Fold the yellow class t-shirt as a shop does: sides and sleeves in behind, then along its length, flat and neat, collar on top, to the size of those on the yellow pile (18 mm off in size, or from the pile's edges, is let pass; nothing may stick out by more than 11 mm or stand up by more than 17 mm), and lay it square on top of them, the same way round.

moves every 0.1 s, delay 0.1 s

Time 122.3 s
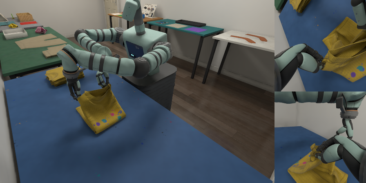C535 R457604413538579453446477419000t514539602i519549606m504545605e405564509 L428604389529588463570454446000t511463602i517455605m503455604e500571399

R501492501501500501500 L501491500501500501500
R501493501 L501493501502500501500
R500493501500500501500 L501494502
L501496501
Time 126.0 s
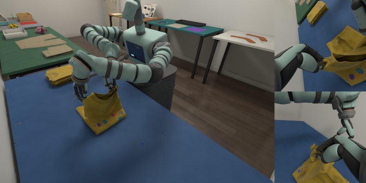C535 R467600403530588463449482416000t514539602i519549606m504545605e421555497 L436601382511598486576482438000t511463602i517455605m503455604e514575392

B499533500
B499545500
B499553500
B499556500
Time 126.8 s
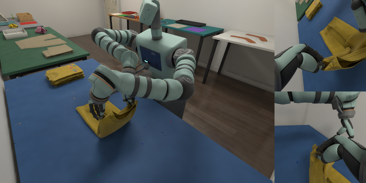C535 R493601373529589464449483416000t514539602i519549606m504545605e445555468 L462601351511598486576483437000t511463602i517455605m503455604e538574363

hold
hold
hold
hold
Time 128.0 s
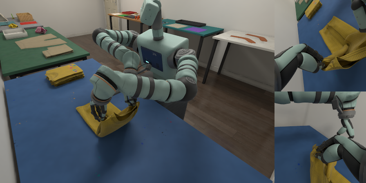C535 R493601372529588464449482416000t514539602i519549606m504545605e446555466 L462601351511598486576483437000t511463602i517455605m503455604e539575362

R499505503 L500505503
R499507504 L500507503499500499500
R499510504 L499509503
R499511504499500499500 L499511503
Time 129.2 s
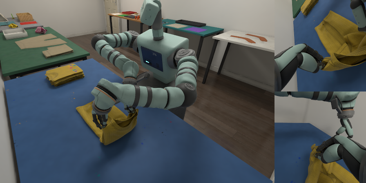C535 R492612374530587462448481417000t514539602i519549606m504545605e443564466 L461613352513598484576480438000t511463602i517455605m503455604e540581361

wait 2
B500499500
B500491500
B500477501
L498497505499500500500 B501463501
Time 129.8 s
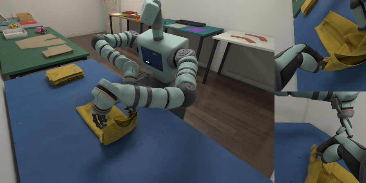C535 R491613375530588462448482417000t514539602i519549606m504545605e440564470 L461613353513598485576481438000t511463602i517455605m503455604e537581365

B501453501
B501446501
B501443501
B501445501
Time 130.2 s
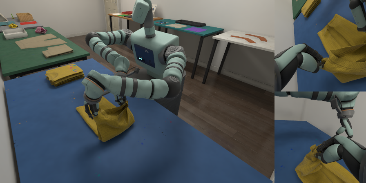C535 R476612393530587462448481417000t514539602i519549606m504545605e425564487 L446613371513598484576480438000t511463602i517455605m503455604e523581383

B500452501
B500463501
B501476501
B501490500
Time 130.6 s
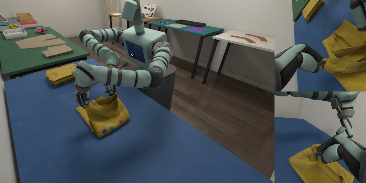C535 R464612409530587462448481416000t514539602i519549606m504545605e415564500 L434612386513598483576479439000t511463602i517455605m503455604e513581396

hold
hold
hold
hold
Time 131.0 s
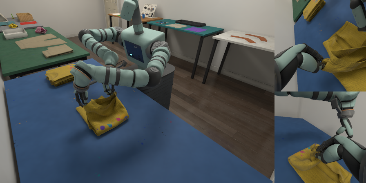C535 R464613408530588462448482416000t514539602i519549606m504545605e415564500 L434613385513598484576480438000t511463602i517455605m503455604e513581396

hold
hold
hold
hold
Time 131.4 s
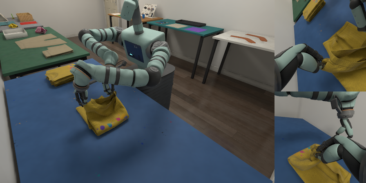C535 R464612409530587462448481416000t514539602i519549606m504545605e415564500 L434613386513598484576480438000t511463602i517455605m503455604e513581396

hold
hold
hold
R498498504499500499500 L498498504499500499500
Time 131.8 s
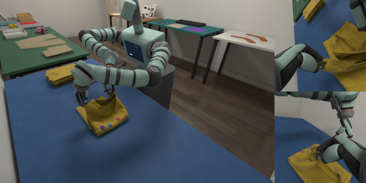C535 R464612408530587462448481416000t514539602i519549606m504545605e415564500 L434613386513598484576480438000t511463602i517455605m503455604e513581396

R496498506498500499500 L497498505497500498500
R494499508498500498500 L495498507496500497500
R493499509497500498500 L494498508496500497500
R492498510497500498500 L493498508496500497500
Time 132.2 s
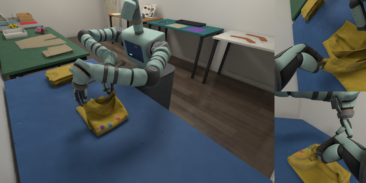C535 R462612410532586460448481417000t514539602i519549606m504545605e412565502 L433613387516597481576476439000t511463602i517455605m503455604e510580396

R492498510497500497500 L493498509495500497500
R492499511497500497500 L493498509495500496500
R491499511497500497500 L492498509495500496500
R491498511496500497500 L492498510495500496500
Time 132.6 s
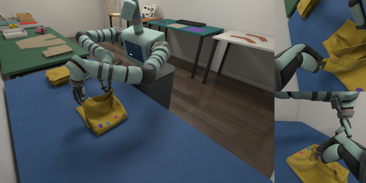C535 R458612415535582456447479418000t514539602i519549606m504545605e405569508 L429613390522594473574466441000t511463602i517455605m503455604e505578399

R492499511496500497500 L493498509495500496500
R492499510497500497500e490505511 L494498508495500496500
R493498508498500498500 L494498508496500497500
R494499507498500498500 L495498507496500498500
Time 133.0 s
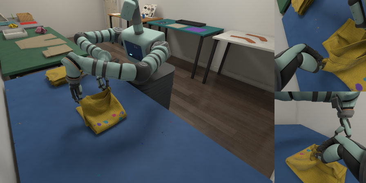C535 R455612418539579452446477419000t514539602i519549606m504545605e401571512 L426613393527591467572459444000t511463602i517455605m503455604e501577400

R495499506498500498500 L496498505497500498500
R498498505 L498498504
hold
hold
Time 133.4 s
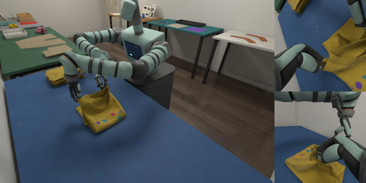C535 R453612420540577450445476420000t514539602i519549606m504545605e399573515 L424613395529588463570454446000t511463602i517455605m503455604e498576402

hold
hold
R500499501
hold
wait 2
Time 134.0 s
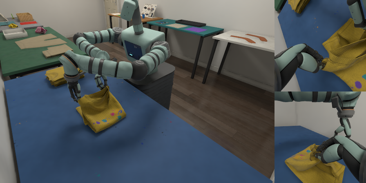C535 R453612420540577450445476420000t514539602i519549606m504545605e399573515 L424613395529588464570454446000t511463602i517455605m503455604e498576402

R499498503499500500500 L500498503
R498498505 L499498504499500499500
R497497506 L498498506
R497497507499500499500 L497497506
R497498508 L497497506499500499500
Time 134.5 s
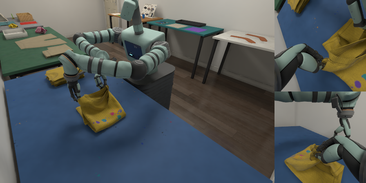C535 R451612422540576449445475420000t514539602i519549606m504545605e397574518 L424612396530588463570453446000t511463602i517455605m503455604e496575403

R496497508499500499500 L497497507
R496497507 L497497507499500500500
R496498507499500500500 L498497506499500500500
R497498506499500500500 L498497505499500499500
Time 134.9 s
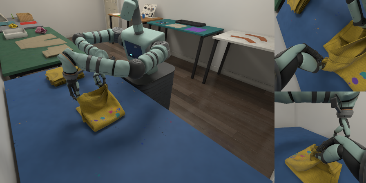C535 R450611424541575448445475420000t514539602i519549606m504545605e396574520 L422612398531587462570452447000t511463602i517455605m503455604e495575403

R498498505 L498498505
hold
R500498502
hold
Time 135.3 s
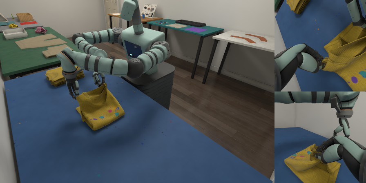C535 R449611426541575448445475420000t514539602i519549606m504545605e394575522 L421612400532587461569451447000t511463602i517455605m503455604e493574404

hold
L501498501
R500499501
R499501502499500499500 L499501503499500500500
R498504503 L498504504498500499500
R497506504499500499500 L497506505497500498500
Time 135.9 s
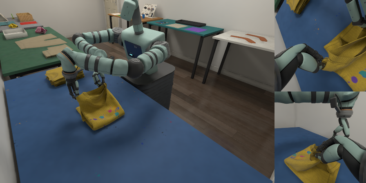C535 R448612426542574447445475421000t514539602i519549606m504545605e394576523 L421613400532586460569450447000t511463602i517455605m503455604e493575405

R497507505498500499500 L497506505497500498500
R497508505498500499500e497510506 L496507506497501498500
R497509505498500499500 L496509506497501498500
R497509505498500498500 L496509506497500498500
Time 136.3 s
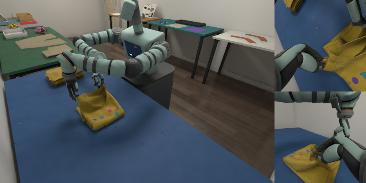C535 R447616428543572446444474421000t514539602i519549606m504545605e393581526 L419616402534583456567446449000t511463602i517455605m503455604e490576407

R496509504498500498500 L496510507497500498500
R496510504 L496510506496500497500
R496511505498500499500 L496510506496500497500
R496511505498500498500 L496510505496500498500
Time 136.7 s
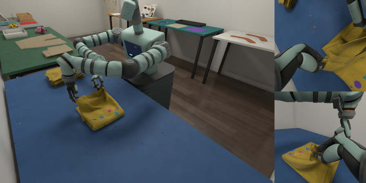C535 R445621429544570444444473422000t514539602i519549606m504545605e392588529 L417621404538579452565440452000t511463602i517455605m503455604e486578410

R497511504498500498500 L496511505497500497500
R497511503498500499500 L497510505497500497500
R497510504498500499500e500510506 L497510505496500498500
R497509504498500499500 L497510505497500498500
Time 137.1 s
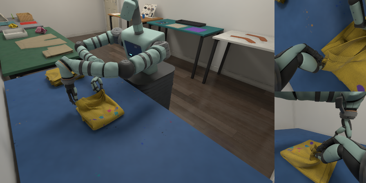C535 R443626431546567442443472423000t514539602i519549606m504545605e391594533 L415627406541575448562435456000t511463602i517455605m503455604e482580413

R498509503499500499500 L498509504497500498500
R498509502499500498500 L498508504497500498500
R498508502 L498507503497500498500
R499507502499500499500 L499507503
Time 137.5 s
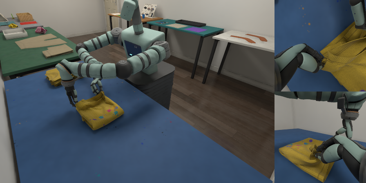C535 R441631431548565440443472423000t514539602i519549606m504545605e392599535 L413631407544571445560431459000t511463602i517455605m503455604e479582417

R499505502498500499500 L500506502498500499500
R500504502 L500504502498500498500
R500504502 L500503502498500499500
R500502501
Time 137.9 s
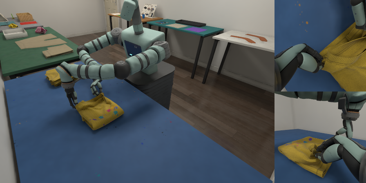C535 R441634432548563439442471424000t514539602i519549606m504545605e392602537 L413634408546568443558429461000t511463602i517455605m503455604e477584419

hold
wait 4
R501498500
hold
hold
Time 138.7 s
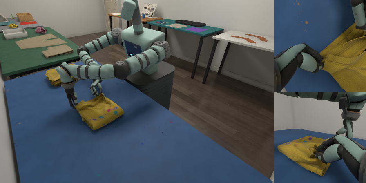C535 R441634432548563439442471424000t514539602i519549606m504545605e392602537 L413635408545568443558429461000t511463602i517455605m503455604e477584419

hold
R502498501t502519490i498483492m500494496 L501498502t505481491i499515493m501505497
Rt500503498i498494497m500503499 Lt503496498i500503498m501497500
R502498502t499486502i497507500m500512501 L500498502t502513502i499490500m501488501
R502498503t498480502i495512500m500513501 Lt500518503i498485501m500487501
Rt499478502i497513500m500513501 L501498502t501521503i498484501m500487501
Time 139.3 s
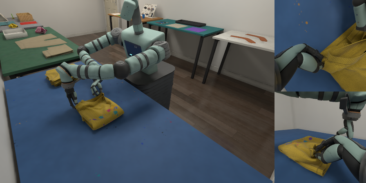C535 R441634432548563439442471424004t513534603i519551605m504552605e392603537 L412635408545568443558429461004t512467603i518451605m504449605e477584419

R502498502t499487501i499508500m500506500 L501497502t500512501i499491500m500494500
R502498503t500496500i499503500 Lt500504500i499497500
L500498502i500501500
R502498502i500499500
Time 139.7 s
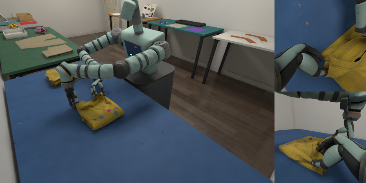C535 R441634433548563439442471424029t512518604i517560605m503560605e392603538 L412634408545568443558429461029t513482605i517439605m504440605e476583419

R502498503 L501497502
R500496504501500501500 L500495503502500501500
R499493504503500503500 L499493503503500502500
R499491504504500504500 L499491503504500503500
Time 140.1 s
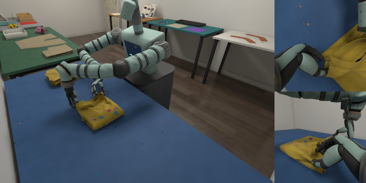C535 R441633435548564440443471423028t513519604i517560605m504560605e391600538 L411633409545570444559430460028t513481605i518440605m504440605e476583419

R499490504505500504500 L498490503505500504500
R499489504506500504500e496473494 L498490504506500505500
R499489504506500505500e497471493 L499489504506500505500
R499488504506500505500 L500488503506500505500
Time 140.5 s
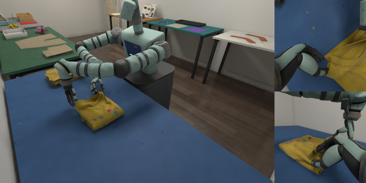C535 R440629436543572445444474421028t513519604i517560605m504560605e390589536 L409630411540577450563437454028t513481605i518440605m504440605e478582417

R500488503507500505500 L500488502507500506500
R501488502508500506500 L500488501508500506500
R501488501508500507500 L501488500508500506500
R502489499509502507500 L502489500508501507500
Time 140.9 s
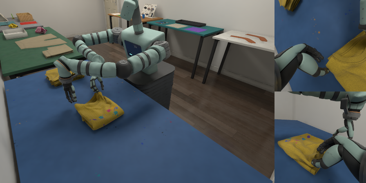C535 R440625438537581454446478419028t513519604i517560605m504560605e390577532 L409626412533585459568448448028t513481605i518440605m504440605e481581414

R503489498511504507500 L503489499509501507500
R504489497512504508500e514465478 L505489497509500507500
R504489496512504508500e517465478 L506489496509500507500
R505489494511504507500 L507490496509501507500
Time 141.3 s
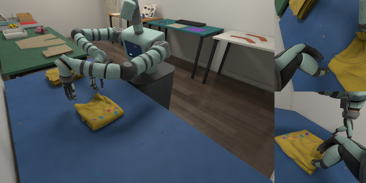C535 R440621437525591466444485418028t513519604i517560605m504560605e396563523 L409622411523593471572463441028t513481605i518440605m504440605e487582409

R506490493511505507500 L507491495509501507500
R507492492511505507500 L507492494509501507500
R507492491510504507500 L508492494509501507500
R507492491509503507500 L508493494508500506500
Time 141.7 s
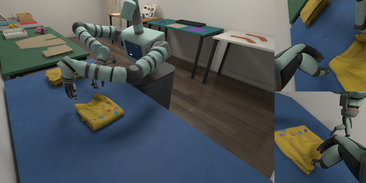C535 R442619434515597479440492421028t513519604i517560605m504560605e403555515 L411619409514597482574478437028t513481605i518440605m504440605e492584406

R507493492509504506500 L508493494507500506500
R506494492508504505500 L508494493507501505500
R506495492507503505500 L508494494506501504500
R505496492506502505500 L507495495505500504500
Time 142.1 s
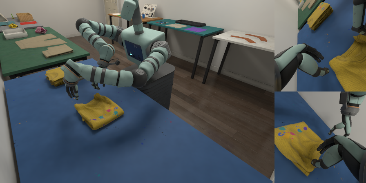C535 R445616429505600494436498424028t513519604i517560605m504560605e415548505 L415616406504600495575493434028t513481605i518440605m504440605e499587402

R505496494505502503500 L506496496504500504500
R503497497503501502500 L504497498
hold
R500498502
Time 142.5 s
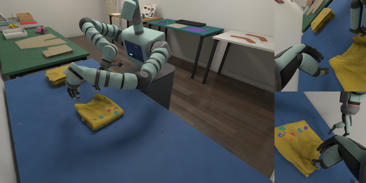C535 R446615427500600500434500425028t513519604i517560605m504560605e419547502 L417615404500600500575500434028t513481605i518440605m504440605e502588401

hold
hold
hold
R492504500499499500500t500501500 L505506499501500500500t500499500i500501500m500501500
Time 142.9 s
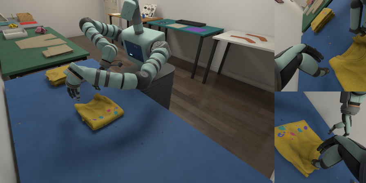C535 R446615427500600500434500425028t513519604i517560605m504560605e419547502 L417615404500600500575500434028t513481605i518440605m504440605e502588401

R483510498499498500500t501507499i500496499m500498499 L508514497m500499500
R481512497500497500500t500501500i500499500m500499500 L507517496t500495499i500503499m500501500
R482511497500497500500t501509498i500494499m500497499 L506516497t500498500i500501500m500502500
R485510498499497500500t500499501i500500501m500499501 L506514498t500496500i500503500m500501500
